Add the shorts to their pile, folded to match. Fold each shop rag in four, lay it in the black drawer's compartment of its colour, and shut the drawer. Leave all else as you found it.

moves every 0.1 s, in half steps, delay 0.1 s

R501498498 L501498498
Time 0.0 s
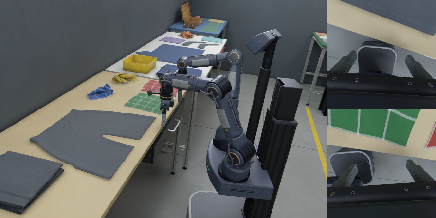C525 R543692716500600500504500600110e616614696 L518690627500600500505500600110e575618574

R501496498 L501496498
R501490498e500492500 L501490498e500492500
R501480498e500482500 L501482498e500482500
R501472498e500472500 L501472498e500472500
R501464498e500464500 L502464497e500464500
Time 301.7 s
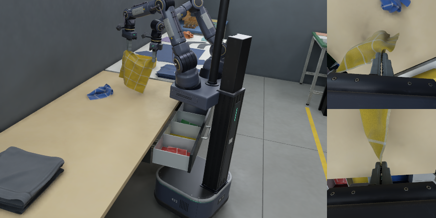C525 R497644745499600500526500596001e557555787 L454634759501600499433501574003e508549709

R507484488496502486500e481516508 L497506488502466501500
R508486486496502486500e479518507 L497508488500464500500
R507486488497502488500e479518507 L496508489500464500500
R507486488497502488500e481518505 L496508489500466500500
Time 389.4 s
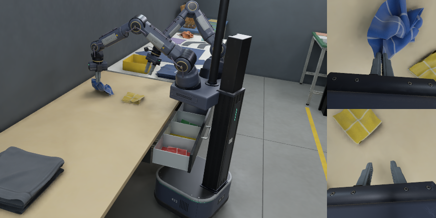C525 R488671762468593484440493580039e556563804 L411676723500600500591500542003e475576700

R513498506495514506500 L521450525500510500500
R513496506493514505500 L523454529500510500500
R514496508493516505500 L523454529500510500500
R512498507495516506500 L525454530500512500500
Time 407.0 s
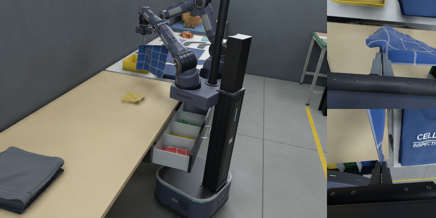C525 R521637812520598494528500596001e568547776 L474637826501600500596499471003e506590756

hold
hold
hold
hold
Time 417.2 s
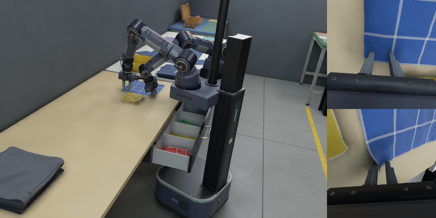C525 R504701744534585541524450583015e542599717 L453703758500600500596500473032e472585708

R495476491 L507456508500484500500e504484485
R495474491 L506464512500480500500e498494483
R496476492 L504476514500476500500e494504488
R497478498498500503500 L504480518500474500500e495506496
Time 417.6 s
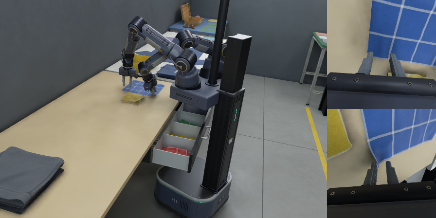C525 R503697742534585541524450583018e543597717 L454696759500600500599500483036e472582706

R500480500496500505504 L506482518500474500500e500502503
R503480505493498505500 L505482519500474500500e504498508
R507482508491498505500 L505482517500476500503
R509482512489498507500 L504480518500474500500
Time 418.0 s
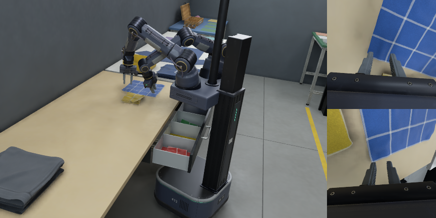C525 R502694742532586539525452584022e544593717 L454692763500600500600500502036e472582706

R509486512492500507504 L506482518500474500500
R507486513492498507500 L506482518499476502500
R507484513492498507500 L506482518499476502500
R509482515491498505500 L504482518500476500500
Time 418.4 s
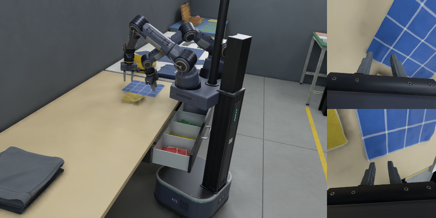C525 R503690744527590534526459587026e546586720 L455689766500600500598500520039e474580709

R510484513491500505504 L504482518500474500500
R507486513492500507500 L505484517500474500500
R507484513491498508500 L506482518500474500500
R507482513491498508500 L506482518500476500500
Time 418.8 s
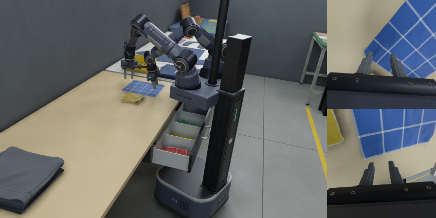C525 R504687747522594527527467590030e548578724 L455685771500600500592500539039e477578712

R507484513492498507503 L506482518500476500503
R509486515491498505500 L505482517500476500500
R508486516491500505500 L505484517500476500500
R507486521492500507500 L505486517500474500500
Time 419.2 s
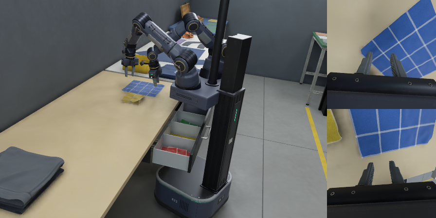C525 R505684750518596522527473592033e550573728 L456682774500600500585500553039e478577714

R507488523492500507500 L506488518500474500500
R509488525492500507500 L506492515500474500500
R507488526492500507504 L507496513500476500500
R507490526492500507500 L506496512500476500500
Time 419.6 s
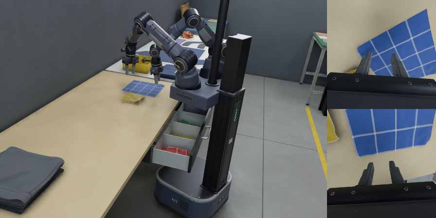C525 R506682754514598516528480594033e551567733 L457680777500600500574500567042e480576717

R507490526492498507500 L504496514499474502500
R507490526492498507500 L504496514499474502500
R507488526492500507503e506482528 L507496513500474500500
R507488526492500507500e506482528 L507496513502476501500
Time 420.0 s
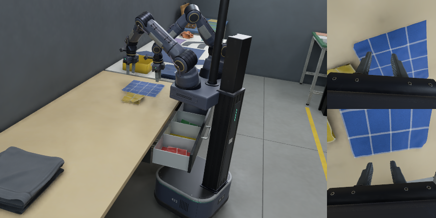C525 R507680760509599511528487595037e552563740 L457680780500600499560501580042e481576720

R507488526494500508500e505482532 L506498512502474501500e501506508
R507490526492500507500 L504496514500474500500
R505490527492500507500 L504496514500476500500
R506490525493500505500 L506496512500478500500
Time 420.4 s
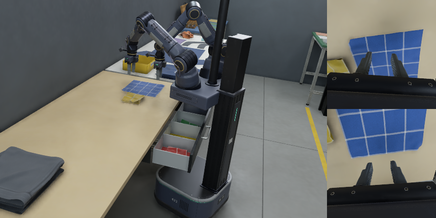C525 R508678765504600506529493596039e553559747 L458679782500600500545500589042e482577722

R507490521495500506503 L507498511500480500500
R508492516496500505500 L504498508500484500500
R506496512498500503500 L504498508500488500500
R502496507 L502498504500492500500
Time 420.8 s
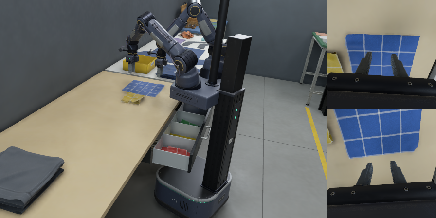C525 R509676769500600501529498596039e555556754 L459679785500600500532500595042e483577724

hold
R503498500499500502500
R503500500
hold
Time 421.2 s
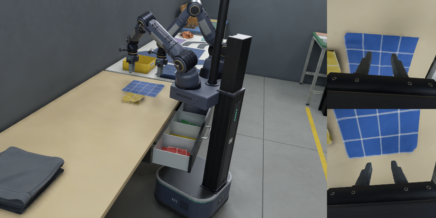C525 R509676770500600501529499596042e555555755 L459679785500600500528500596042e484577725

hold
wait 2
R503514500 L503510500
R500530500 L500526500
R499548502 L500544500
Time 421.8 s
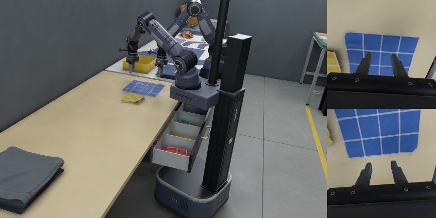C525 R509677770499600500529500596042e555556755 L459679785500600500528500596042e483577725

R497558500500498500500 L499554502
R500566500 L499558502502500501500
R498564499498500499500 L499558502
R498562499 L500556500
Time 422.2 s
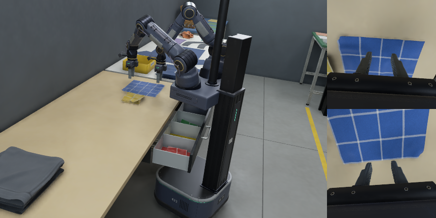C525 R509689771500600500528500596042e546563757 L458690786500600500528500596042e481583728

R500562500500500500500 L500554500
R502552501 L500546500
R500534500 L500530500
R501516498 L503514500
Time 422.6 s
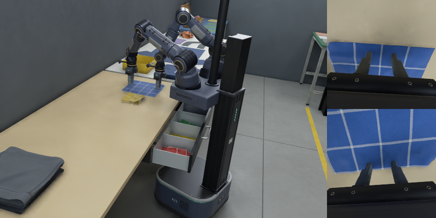C525 R508701771501600500528500596042e538571759 L457701786500600500528500596042e480590732

R501504498
L503498500
hold
hold
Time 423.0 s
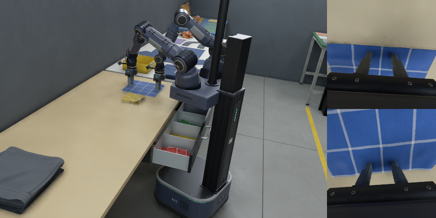C525 R508704770500600500528500596042e537573759 L457703786500600500528500596042e479592732

R503500500 L503500500
R503502500 L503504500
R503504500 L503506500
R502506501 L501506498
L501504498500500500497
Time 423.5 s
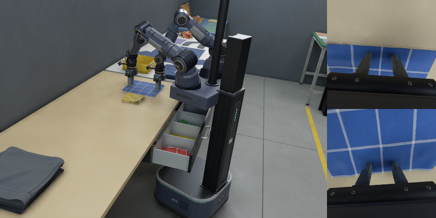C525 R508704770500600500528500596042e537574759 L457704786500600500528500596042e479592732

R503504500 L501506498
hold
L501506498500500500509
hold
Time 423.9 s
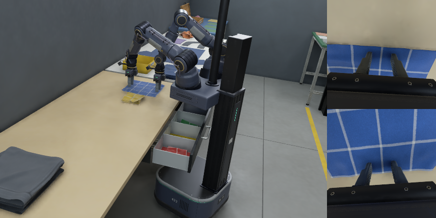C525 R508704770500600500528500596042e536574760 L457704786500600500528500596040e479592733

hold
hold
hold
hold
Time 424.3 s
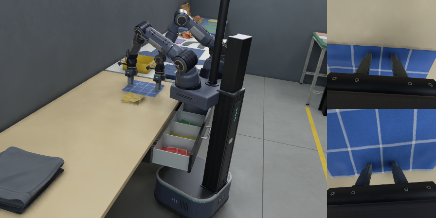C525 R508704770500600500528500596042e536574760 L457704786500600500528500596041e479592733

hold
R502504501500500500493 L502506497500500500495
hold
L502504497
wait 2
R503502500 L503504500
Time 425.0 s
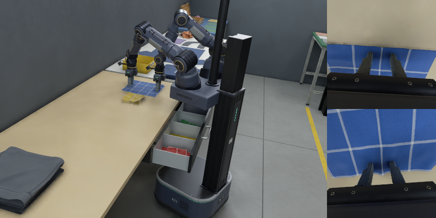C525 R508704771500600500528500596035e536574760 L457704786499600500528500596036e479592733

R503502500500500500496 L503504500500500500495
hold
R503504500
L504506498
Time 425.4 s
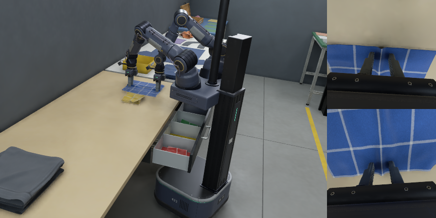C525 R508704771501600500528500596031e536574760 L457704786499600500528500596032e480592733

R503504500500500500495 L504506498498500499496
L504504498
hold
R502502501
R502502501502500501495 L502506497500500500494
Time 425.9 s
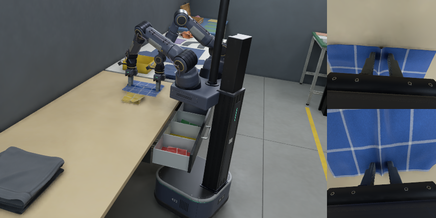C525 R508704770501600500528500596027e536574760 L457704786499600500528500596028e480592733

hold
R503504500 L502504497
hold
R503504500500500500496 L502504497500500500496
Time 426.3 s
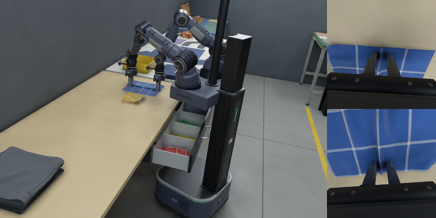C525 R508704771500600500528500596022e537574759 L457704786499600500528500596022e480592733

hold
L502506497
hold
R503502500500500500494 L504506498498500499495
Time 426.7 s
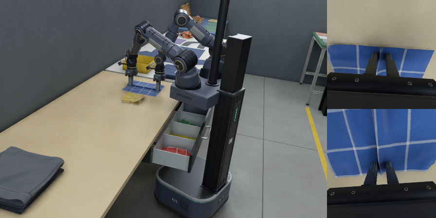C525 R508704771500600500528500596018e537574759 L457704786499600501528500596018e480592733

hold
R502504501 L504504498
hold
R503504500500500500497 L502506497500500500496
R503504500500500500497
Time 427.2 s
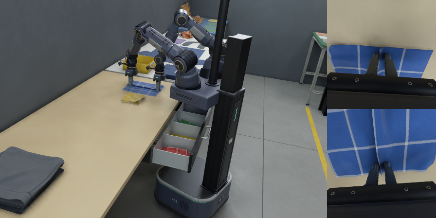C525 R508704770500600500528500596010e536574760 L457704786499600500528500596009e480592733

hold
L502504497
R503504500500500500497 L504504498498500499497
hold
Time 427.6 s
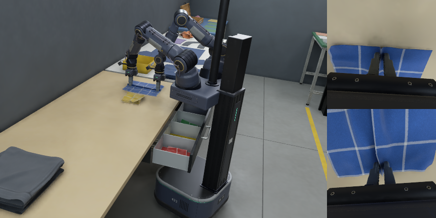C525 R508704770501600500528500596004e536574760 L457704786499600500528500596003e480592733

L503506500500500500504
R502502501
R502504501500500500495 L504504498501500498495
hold
hold
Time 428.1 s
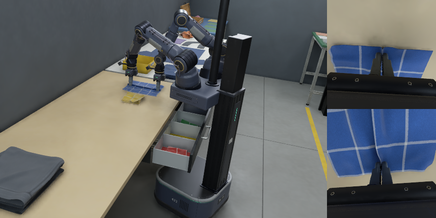C525 R508704770501600500528500596002e536574760 L457704786499600500528500596004e480592733

hold
R503502500
L503506500
R502504501
hold
hold
L504504498
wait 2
R501496498 L502496497
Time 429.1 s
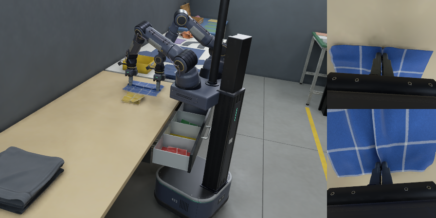C525 R508704770501600500528500596002e536574760 L457704786500600501528499596002e479592732

R501486498 L502486494
R501474496 L502474494
R501466493 L502466494
R501462493 L501462496
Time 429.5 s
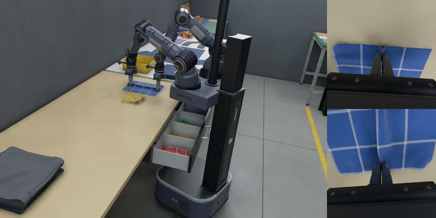C525 R508701770501600500528500596002e538572759 L457701785500600501528499596002e480590731

R499462494 L501462493
R499462492 L499462492
R499464489 L499464489
R497466485 L497466485
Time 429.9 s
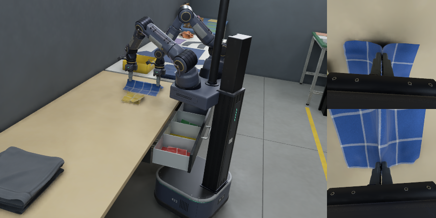C525 R507693768501600500528500596002e542567757 L457694783500600501528499596002e481585728

R495468483 L496466482
R495468481 L496468479
R495470478 L497470478
R494472475 L494470475
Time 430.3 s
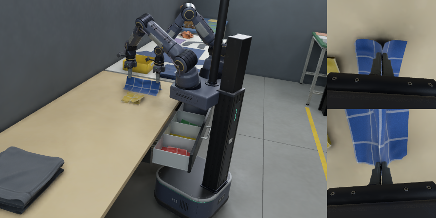C525 R506687765501600500528500596002e547563754 L456687780500600501528499596002e481580724

R495472473 L495472473
R495472473 L494472472
R495472473 L494472472
R494472475 L494472475
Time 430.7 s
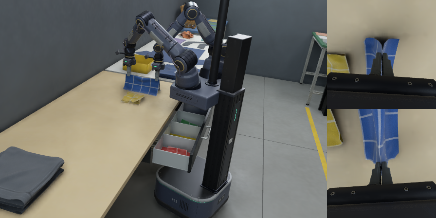C525 R505681759501600500528500596002e550560750 L454681774500600501528499596002e482575719

R494472475 L494472475
R496474476 L496474476
R495476478 L496476476
R496482482 L496480482
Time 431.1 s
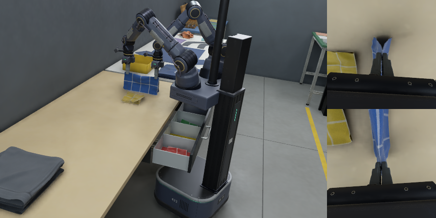C525 R503675754501600500528500596002e554558746 L452676769500600501528499596002e483570713

R498486486 L498486486
hold
L501496498
hold
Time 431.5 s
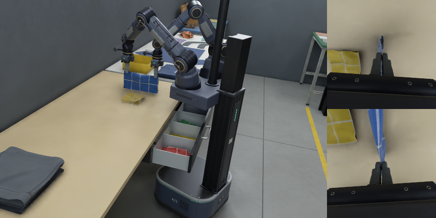C525 R502674752501600500528500596002e555558745 L452674767500600501528499596002e483569711

hold
L504498501
R503498500
hold
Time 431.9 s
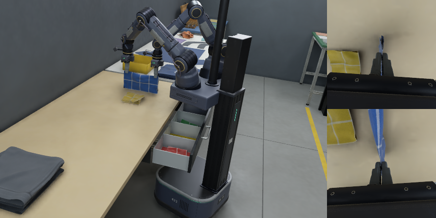C525 R502674752501600500528500596002e555558746 L452674767500600501528499596002e483569711

hold
hold
hold
hold
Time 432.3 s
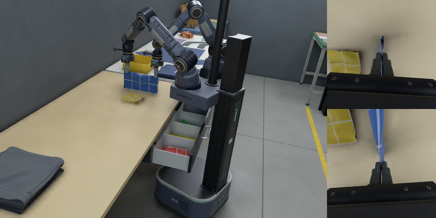C525 R502674752501600500528500596002e555558746 L452674767500600501528499596002e483569711

hold
hold
R503506502499500502500 L503506502496500502500
R503514505496500502500 L502512504493500502500
R505522507492500504500 L505520507492500504500
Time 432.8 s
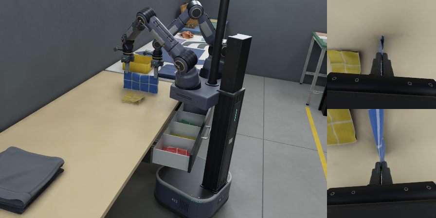C525 R502675752500600499528501596002e555558747 L452675767499600498528502596002e483570713

R504524508490500503500 L505522509490500503500
R507524513489500504500 L507522513489500504500
R509520517488500503500 L506518518489500504500
R508516522486500504500e486502547 L508516522489502504500
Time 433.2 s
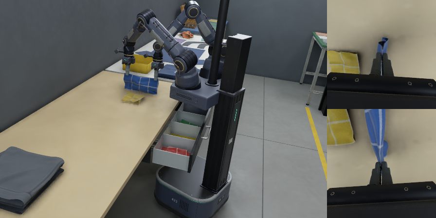C525 R503680754498600493528508596002e552559752 L453679769497600492528508596002e483572718

R509514525486500504500e487502548 L511514524486500504500
R509512525489500504500e489502555 L510514523486500504500
R510512523489500504500e490502561 L510512523486500504500
R510514523488500503500e492506562 L510512523489500504500
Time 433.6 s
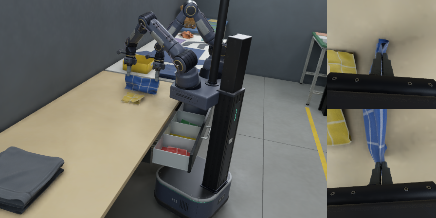C525 R504683759496599484528517595002e549559762 L454683774495598483528518594002e485577727

R510514523486500504500 L510514523489500504500
R508516522486500504500 L508516522489500504500
R508516522488500503500 L507516521486500504500
R508518519489500504500 L508518519486500504500
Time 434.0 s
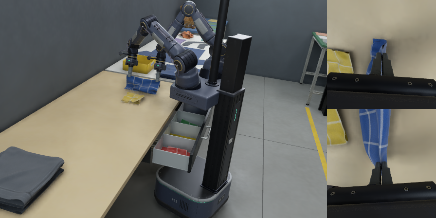C525 R506686764493596475527526593002e548560775 L456686779492597475528526593002e487582735

R509518517489500504500 L508518519488500503500
R509518517488500503500 L508518519489500504500
R508518519486500504500 L506518518489500504500
R507518521486500504500 L508518519488502506500
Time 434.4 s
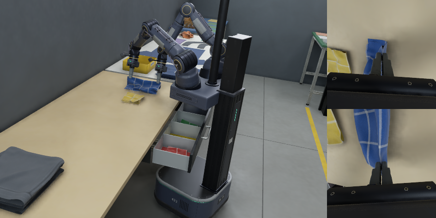C525 R507690768491594467526534590002e547564787 L457690783490594467527535590002e490589743

R508518519488500503500 L508516519488500503500
R508518519489500504500 L508516519488500503500
R508518519489500504500 L506518518489500504500
R508518519486502504500 L509518517488500506500
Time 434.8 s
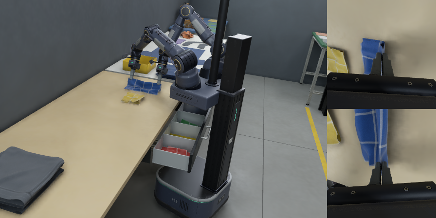C525 R508694772488590459525543587002e548569799 L458694787488590459526543586002e493598750

R506518518488500503500 L508518516488500506500
R507518521489500504500 L509518520489500504500
R508518522489500504500 L508516522490500503500
R509516520490500503500 L507516521490500503500
